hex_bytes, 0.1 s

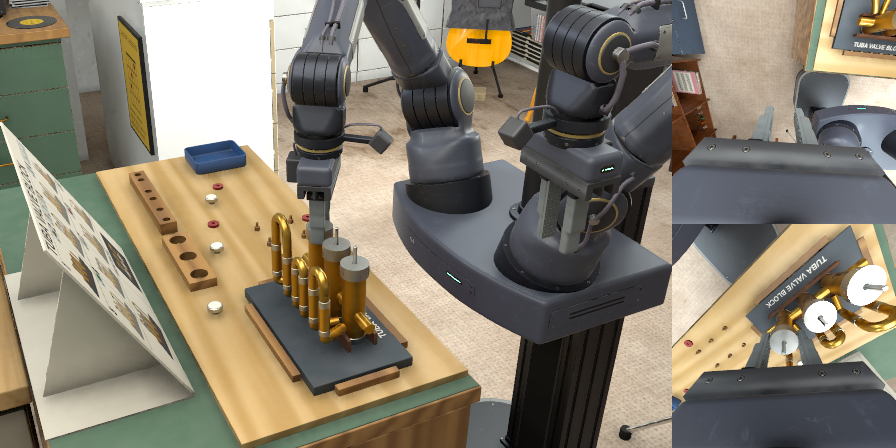R -19 573 1031, 0 100 0, -12 0 -99, 38. L 259 459 814, 0 100 0, -44 0 90, 29. Base. Camera 1583, 0 48 88, 100 -1 0

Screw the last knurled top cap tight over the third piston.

802805801800803A89B5A800800800800800800BC5800800800
